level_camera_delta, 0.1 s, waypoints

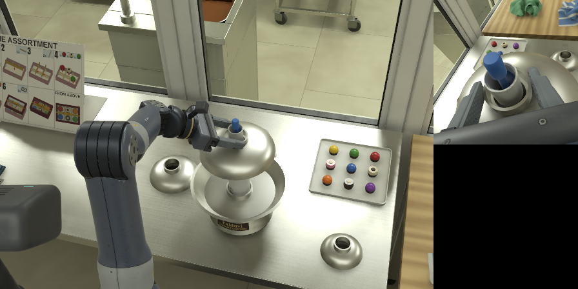R -25 986 970, 84 50 19, 22 0 -98, 59. Base. Camera 1298, -5 72 69, 100 7 0

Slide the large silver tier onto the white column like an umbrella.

R500560500500500500490
